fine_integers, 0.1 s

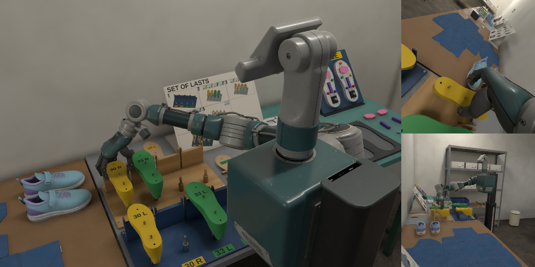R 634 166 133, 0 -1 -100, 13 99 -1, 65, tips 15 7 124, 24 87 126, 7 87 125, -10 40 66, -21 40 59. Base. Camera -324 462 880, 71 -46 -53, -56 -83 -3
63390,16617,13278,-2029,-31345,124,6517,1532,661,12427,2353,8656,12555,679,8699,12515,-975,4042,6640,-2149,3955,5913,0,0,0

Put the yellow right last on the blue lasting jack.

63398,16571,10724,-2033,-31349,124,6549,1538,647,12426,2335,8699,12553,676,8717,12518,-977,4041,6645,-2093,3960,5855,1,-10,0
